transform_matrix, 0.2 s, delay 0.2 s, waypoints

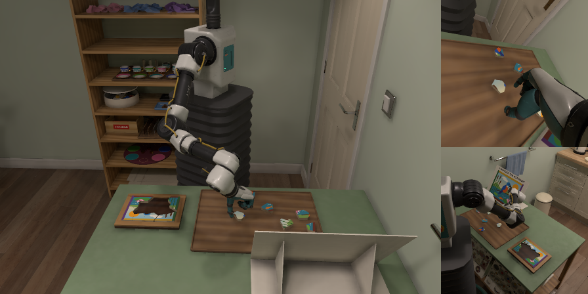R 382 -428 77, -1 0 -100, 28 96 0, 34, tips 15 13 124, 15 81 125, 7 43 74, -10 40 66, -22 39 60. Base. Camera 887 -1296 898, -49 73 -48, 83 55 -1
matrix: -0.961 0.277 -0.010 0.382 0.277 0.961 0.001 -0.428 0.010 -0.002 -1.000 0.077; gripper: 0.034; thumb: 0.015 0.013 0.124; index: 0.015 0.081 0.125; middle: 0.007 0.043 0.074; ring: -0.010 0.040 0.066; little: -0.022 0.039 0.060
base: 0.000 0.000 0.000

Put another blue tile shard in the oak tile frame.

matrix: -0.902 0.432 0.000 0.427 0.432 0.902 0.009 -0.398 0.004 0.009 -1.000 0.069; thumb: 0.015 0.014 0.124; ring: -0.010 0.041 0.066; little: -0.021 0.039 0.059
